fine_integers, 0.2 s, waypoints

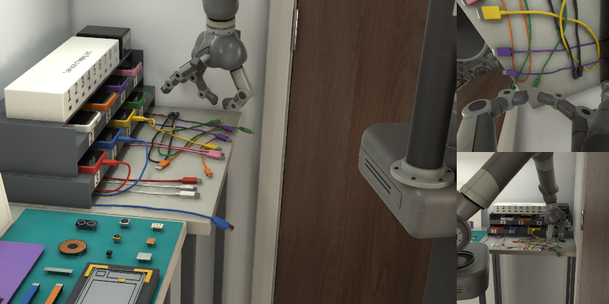R 514 359 899, 18 -6 -98, 68 73 8, 14, tips 0 -20 158, 30 125 157, 0 18 160, -30 125 157. Base. Camera -944 607 1415, 90 -17 -39, -17 -99 4
51399,35912,89904,10924,27363,181,1421,0,-1988,15782,3034,12453,15660,0,1763,15987,-3034,12480,15694,0,0,0

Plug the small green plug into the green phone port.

51899,36087,89039,10513,27411,89,1777,0,-2188,15783,3034,12410,15715,0,1963,15987,-3034,12513,15669,2,2,1
